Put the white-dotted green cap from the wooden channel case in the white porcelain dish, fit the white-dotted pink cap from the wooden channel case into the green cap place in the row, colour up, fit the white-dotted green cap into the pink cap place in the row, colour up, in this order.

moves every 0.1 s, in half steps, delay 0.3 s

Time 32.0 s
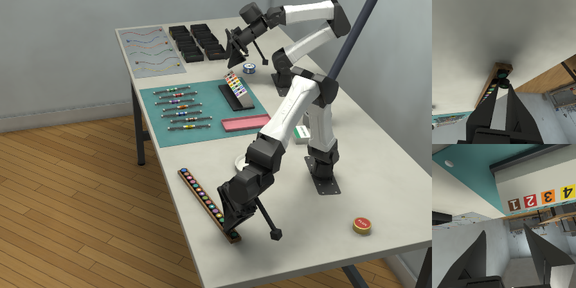C534 R508725723418556487520506402075 L506746510446581523431473433020

L517514513511484487500
L514520505513474485500
L514526501515464483500
L512530499514456479500
L508530497512450477500
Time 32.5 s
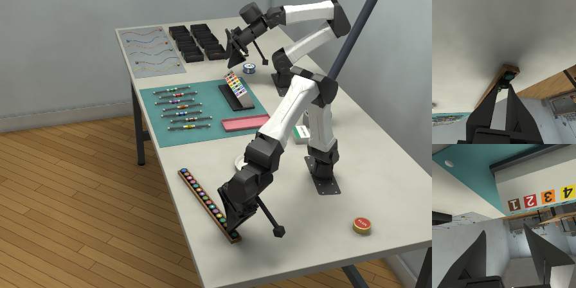C534 R508725723418556487520506402075 L509747511450583524432479430020

L502530498510450477500
L498526500508454479500
L498524500506460480500
L498522500503468484500
L498522500
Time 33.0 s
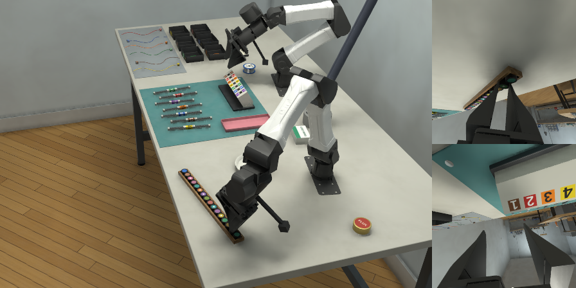C534 R508725723418556487520506402075 L510749511452585520446489417020

hold
hold
hold
hold
hold
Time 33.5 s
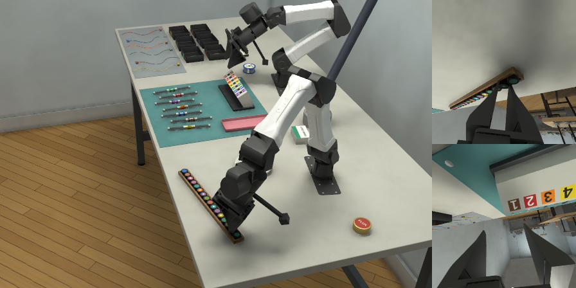C534 R508725723418556487520506402075 L510749512454588514460494408020

hold
hold
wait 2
L500522500498498494510
L500522500498498494508
hold
